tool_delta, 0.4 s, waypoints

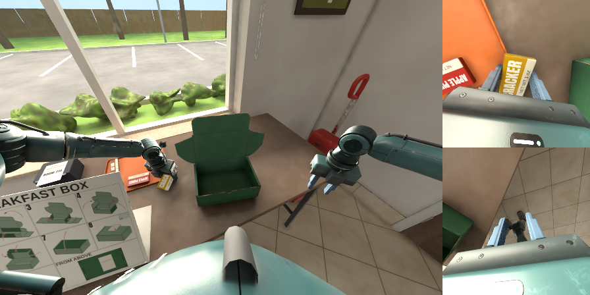R 334 439 283, -1 100 0, 91 1 -41, 40. L -240 551 410, 4 99 16, 97 0 -22, 56. Base. Head 5 42. Camera 570, 0 67 74, 100 0 0

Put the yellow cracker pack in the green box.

L503501484500500500488 B500500500
